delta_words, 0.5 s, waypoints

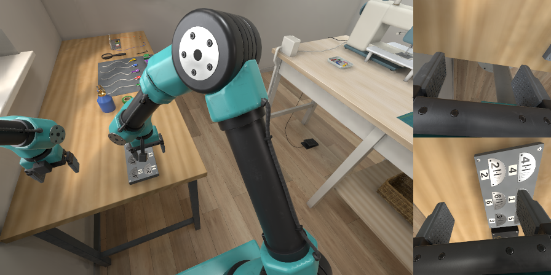R -219 577 457, 0 100 1, -93 0 -37, 89. L -495 550 349, 0 100 0, 93 0 36, 94. Camera 700, 0 74 67, 100 0 0

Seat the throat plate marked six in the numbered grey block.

R right 5 up 9 near 6 tipnear 1 open 4 L right 0
